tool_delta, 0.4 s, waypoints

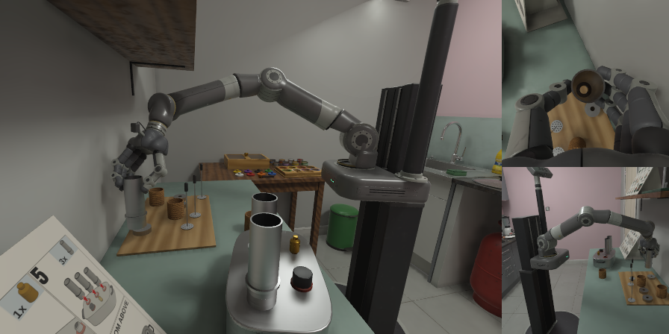R -327 224 644, -13 79 -60, -98 0 21, 47, tips 0 -33 175, 30 28 177, 0 36 179, -30 28 177. Base. Camera 419, 1 24 97, 100 -4 0

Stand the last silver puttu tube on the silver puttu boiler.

R537376448508498485485t500509498i500499500m500488498r500498499
